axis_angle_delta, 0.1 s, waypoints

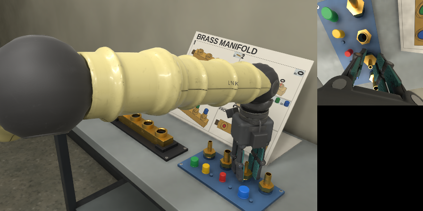R 720 -672 38, 2 0 -100, 84 -54 2, 30. Camera 125 -1006 537, 60 66 -45, 74 -67 0

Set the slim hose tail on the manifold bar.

position: 0.0 0.0 1.2; rotation: 0.36 -0.12 -0.92 0.2; gripper: 2.0
